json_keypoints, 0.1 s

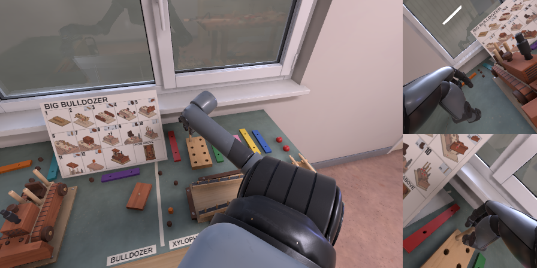R 476 -580 93, 1 -1 -100, 86 -51 1, 18, tips 17 29 123, 25 64 125, 6 64 125, -13 40 66. L 742 122 126, 24 -24 -94, -68 65 -34, 35, tips 17 -11 123, 27 -81 125, 6 -44 75, -13 -41 67. Base. Head -58 42. Camera 95 -71 637, 39 -63 -67, -85 -53 0
{"right": {"points": [474.7, -578.9, 212.8, 459.4, -570.1, 92.7, 491.8, -589.4, 93.0], "thumb": [16.8, 29.4, 123.4], "index": [25.0, 63.7, 124.9], "middle": [5.6, 63.5, 124.9], "ring": [-13.1, 40.2, 66.4]}, "left": {"points": [713.0, 150.7, 239.2, 723.2, 140.2, 117.0, 760.6, 104.8, 135.4], "thumb": [17.2, -10.9, 123.2], "index": [26.6, -80.6, 125.0], "middle": [5.6, -43.7, 74.5], "ring": [-13.1, -40.6, 66.9]}, "base": [0.0, 0.0, 0.000], "head": [-1.011, 0.732]}

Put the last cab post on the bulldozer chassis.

{"right": {"points": [474.6, -578.9, 213.1, 463.2, -572.4, 93.0, 487.9, -587.1, 93.2], "thumb": [16.8, 33.1, 123.3], "index": [24.0, 57.7, 124.9], "middle": [5.6, 57.5, 124.8], "ring": [-13.2, 40.1, 66.4]}, "left": {"points": [713.0, 150.9, 239.2, 723.0, 140.4, 116.9, 760.7, 104.8, 135.4], "thumb": [16.8, -10.4, 123.2], "index": [26.2, -80.2, 124.9], "middle": [5.6, -43.3, 74.9], "ring": [-13.2, -40.6, 67.0]}, "base": [0.0, -0.2, 0.000]}
